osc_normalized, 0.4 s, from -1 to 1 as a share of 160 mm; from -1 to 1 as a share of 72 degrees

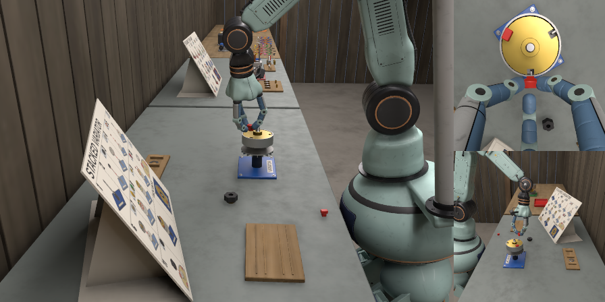R 302 -97 151, -11 -19 -97, -48 87 -12, 15, tips 0 -15 147, 14 10 147, -13 7 146. Base. Camera 306 1012 512, 5 -93 -37, -100 -5 0

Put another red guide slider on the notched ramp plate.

[-0.012, -0.008, -0.037, 0.005, 0.006, 0.008, 1.00, 0.000, 0.000, 0.000, -0.011, -0.009, -0.002, 0.011, -0.006, -0.010, 0.000, 0.000, 0.000]
